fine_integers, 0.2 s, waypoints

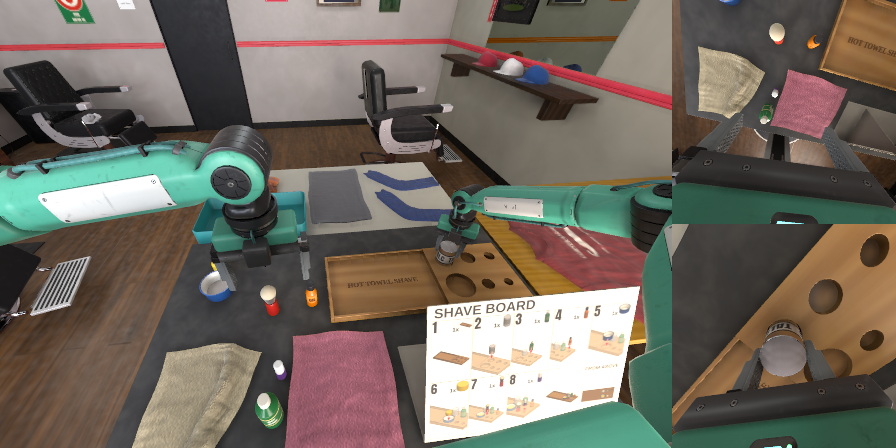R 641 -488 77, 0 0 -100, -64 -77 0, 55. L 422 44 350, 0 0 -100, 0 -100 0, 110. Base. Head -11 41. Camera 139 -18 702, 74 -14 -66, -19 -98 0
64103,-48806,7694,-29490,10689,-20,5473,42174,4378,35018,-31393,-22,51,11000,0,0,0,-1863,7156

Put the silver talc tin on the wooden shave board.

64086,-48797,7758,-29488,10691,-20,7073,42238,4980,35744,-31403,-22,33,11000,40,-6,0,-1863,7156
